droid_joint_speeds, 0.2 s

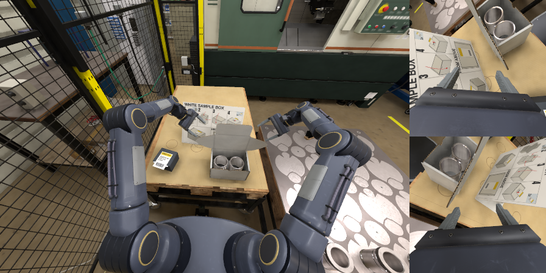R joints 22 56 9 45 12 82 33, 628 -289 373, 6 62 -78, 79 45 42, 85. L joints -1 54 -3 62 25 64 40, 629 89 373, 5 -63 -77, -78 46 -42, 86. Torso joints 349. Base. Head 5 48. Camera 52 6 952, 66 6 -75, 9 -100 0

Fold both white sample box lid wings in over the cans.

[0.02, -0.05, 0.02, 0.47, 0.02, -0.44, -0.12, 0.23, -0.03, 0.10, 0.04, 0.24, 0.04, -0.34, -0.09, 0.22, 0.000, 0.000, 0.000, 0.00, 0.00, 0.00]
